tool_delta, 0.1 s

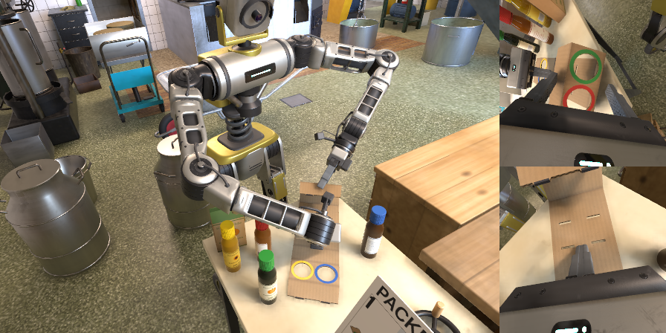R 145 678 593, 14 76 63, 98 -1 -20, 0. L 183 633 742, -55 65 -53, 17 70 69, 91. Base. Camera 696, -4 59 81, 100 7 0

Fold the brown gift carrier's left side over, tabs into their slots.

R497499505500500500501 L491487519485500493497 B500500500
